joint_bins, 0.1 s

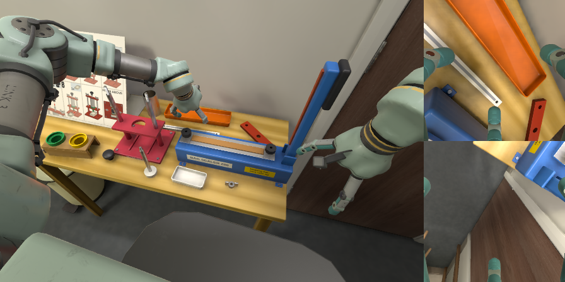R joints 96 44 -91 131 -127 105 -129, 413 -165 1071, 17 4 -99, 98 5 17, 142, tips 0 -82 147, 71 41 147, -71 41 147. L joints 98 38 -123 92 -129 57 53, 634 258 957, 46 3 -89, 89 -1 46, 102, tips 0 63 147, 49 -28 147, -50 -29 147. Torso joints 447. Base. Head 17 50. Camera 100 23 1478, 61 19 -77, 29 -96 0

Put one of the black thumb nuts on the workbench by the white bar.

128 128 128 128 128 128 128 255 128 128 128 128 128 128 128 128 128 133 128 127 129 138 133 114 151 128 126 128 126 129 128 130 129 128 128 128 128 128 128 128
